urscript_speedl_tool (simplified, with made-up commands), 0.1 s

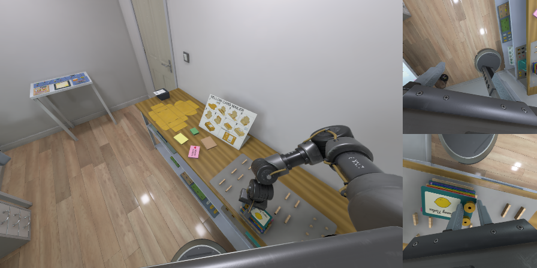R 231 733 209, 0 100 0, -92 0 39, 31. L -501 251 158, 0 100 0, 99 0 12, 110. Base. Head -7 46. Camera 820, 0 72 70, 100 0 0

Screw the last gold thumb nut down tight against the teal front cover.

right: speedl(in_tool([0.002, -0.010, 0.005, 0.00, 0.00, 0.00]), a=5)
right: rq_move(206)
left: speedl(in_tool([0.000, 0.000, 0.000, 0.00, 0.00, 0.00]), a=5)
left: rq_move(0)
set_base([0.000, 0.000, 0.00])
set_head([0.00, 0.00])
